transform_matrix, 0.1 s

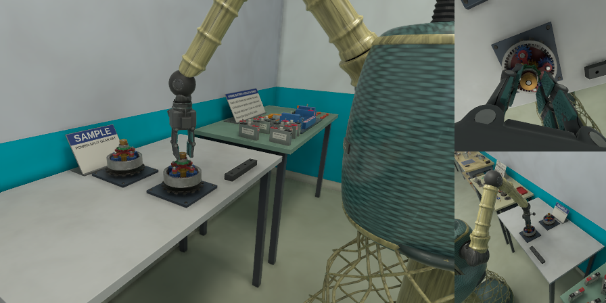R 691 -162 151, 0 1 -100, -84 -55 -1, 36. Base. Camera 385 744 483, 15 -93 -33, -98 -17 3
matrix: 0.545 -0.838 0.003 0.691 -0.838 -0.545 0.010 -0.162 -0.007 -0.008 -1.000 0.151; gripper: 0.036
base: 0.000 0.000 0.000

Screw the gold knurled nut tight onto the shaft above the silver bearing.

matrix: 0.857 -0.515 0.007 0.692 -0.515 -0.857 0.010 -0.161 0.001 -0.012 -1.000 0.151
